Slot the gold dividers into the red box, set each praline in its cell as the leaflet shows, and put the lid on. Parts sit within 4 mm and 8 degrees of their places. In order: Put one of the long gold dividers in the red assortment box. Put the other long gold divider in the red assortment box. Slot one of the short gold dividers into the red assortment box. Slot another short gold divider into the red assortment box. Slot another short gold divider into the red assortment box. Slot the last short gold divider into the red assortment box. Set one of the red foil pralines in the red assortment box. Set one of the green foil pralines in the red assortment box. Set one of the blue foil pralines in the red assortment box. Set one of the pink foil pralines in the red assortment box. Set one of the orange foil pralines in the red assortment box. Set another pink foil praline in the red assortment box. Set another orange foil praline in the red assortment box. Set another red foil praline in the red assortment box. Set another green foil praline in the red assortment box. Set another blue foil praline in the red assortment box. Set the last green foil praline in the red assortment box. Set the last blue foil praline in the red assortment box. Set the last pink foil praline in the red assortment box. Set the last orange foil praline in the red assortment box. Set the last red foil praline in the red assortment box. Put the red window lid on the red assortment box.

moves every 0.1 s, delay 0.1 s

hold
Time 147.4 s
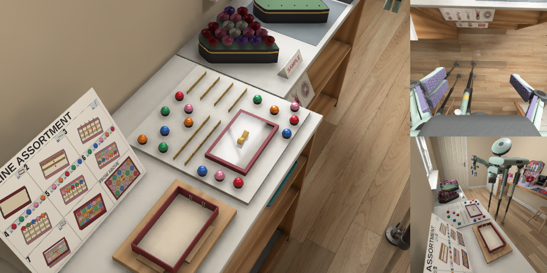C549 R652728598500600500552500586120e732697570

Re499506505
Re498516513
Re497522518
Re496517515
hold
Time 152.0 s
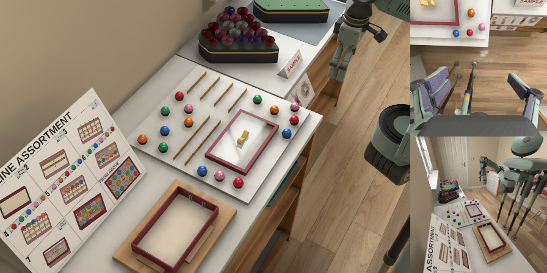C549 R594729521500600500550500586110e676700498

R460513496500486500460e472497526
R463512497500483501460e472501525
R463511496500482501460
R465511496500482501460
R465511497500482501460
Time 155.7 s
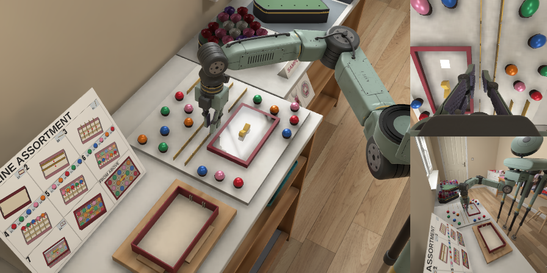C549 R503777510500600500415500553015e591722531

R488515484
R493516491
R498513497500500500500
R500509499
R500505500
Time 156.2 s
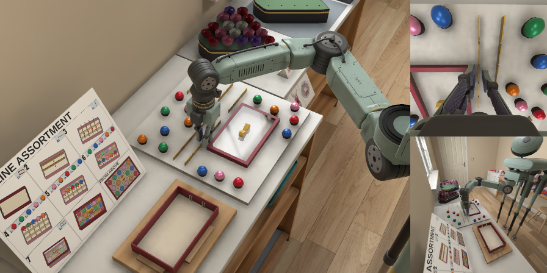C549 R498785503500600500415500553015e584726529

hold
hold
hold
R500500500500500500486
hold
hold
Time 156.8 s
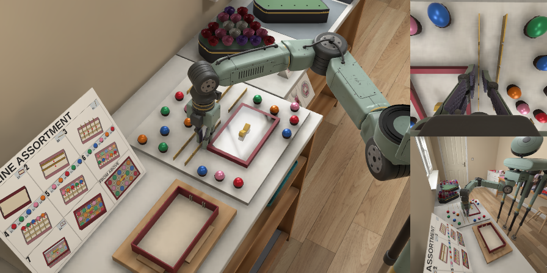C549 R498786503500600500415500553014e584726529

hold
hold
hold
hold
hold
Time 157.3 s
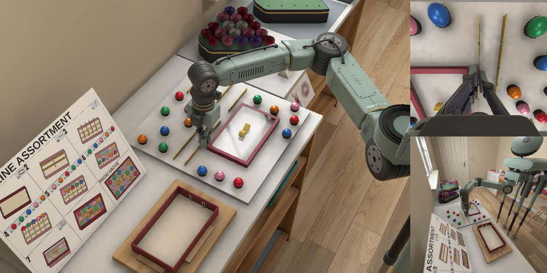C549 R498786503500600500415500553001e584726529

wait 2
R500497500
R500492500
R500484499
R500477498e499486498
R499474494
R497475490
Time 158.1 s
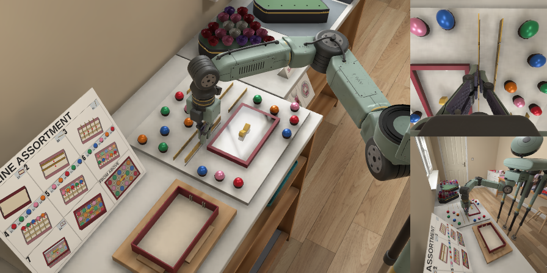C549 R498780503500600500415500553001e584723529

R495478485
R494482481
R493486476e487489493
R492489471
R491493466
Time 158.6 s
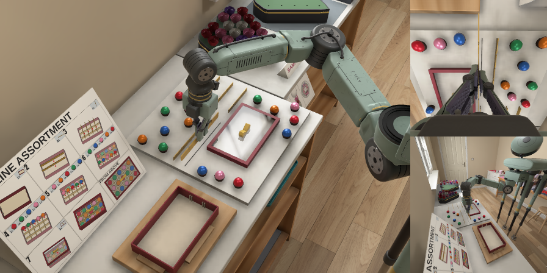C549 R495769494500600500415500553001e579717526

R489496459
R488499454e472495484
R486500449e470494481
R486500447e467497478
R486500447e467497476
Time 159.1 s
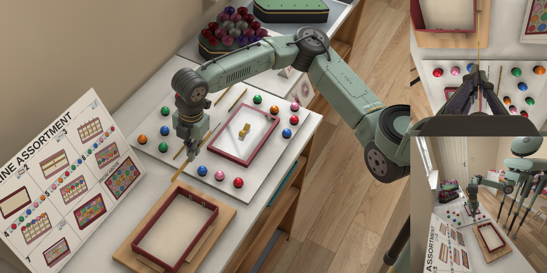C549 R489767472500600500415500553001e566714519

R486500447e468497474
R485500448e468498471
R486501449e470499470
R487502451e472499469
R489503458
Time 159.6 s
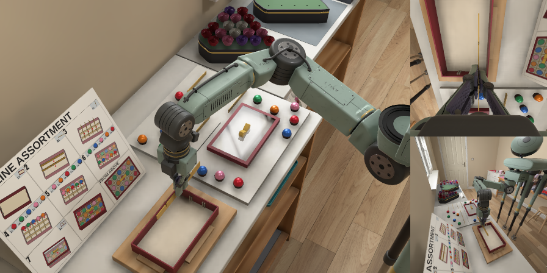C549 R481767443501600500415500553001e548713504

R490505466
R493508477
R497509488
R499508496
R500506499
